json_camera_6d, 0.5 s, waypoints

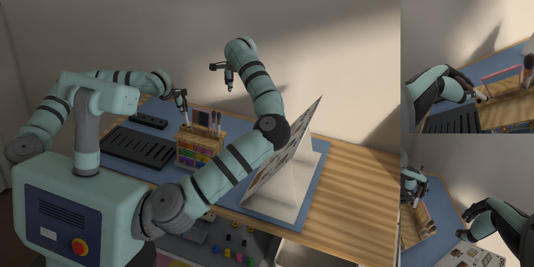R 96 -159 1351, -2 76 64, -1 -64 76, 26, tips 13 20 104, 20 59 105, 5 59 105. L -60 -80 1486, 29 80 53, -15 58 -80, 0, tips 13 -33 104, 19 -51 106, 5 -41 104. Base. Camera 1799, 2 -82 -58
{"right": {"position": [0.096, -0.159, 1.351], "rotation": [-1.000, -0.009, -0.025, -0.013, -0.645, 0.764], "gripper": 0.026, "thumb": [0.013, 0.020, 0.104], "index": [0.020, 0.059, 0.105], "middle": [0.005, 0.059, 0.105]}, "left": {"position": [-0.060, -0.080, 1.486], "rotation": [0.945, -0.151, -0.291, -0.151, 0.585, -0.797], "gripper": 0.000, "thumb": [0.013, -0.033, 0.104], "index": [0.019, -0.051, 0.106], "middle": [0.005, -0.041, 0.104]}, "base": [0.000, 0.000, 0.000]}

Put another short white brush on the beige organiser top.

{"right": {"position": [0.096, -0.159, 1.351], "rotation": [-1.000, -0.009, -0.025, -0.013, -0.645, 0.764], "gripper": 0.026, "thumb": [0.013, 0.020, 0.104], "index": [0.020, 0.059, 0.105], "middle": [0.005, 0.060, 0.105]}, "left": {"position": [-0.054, -0.075, 1.486], "rotation": [0.968, -0.063, -0.242, -0.155, 0.605, -0.781], "gripper": 0.000, "thumb": [0.017, -0.047, 0.099], "index": [0.017, -0.036, 0.100], "middle": [0.006, -0.043, 0.106]}, "base": [0.000, 0.000, 0.000]}
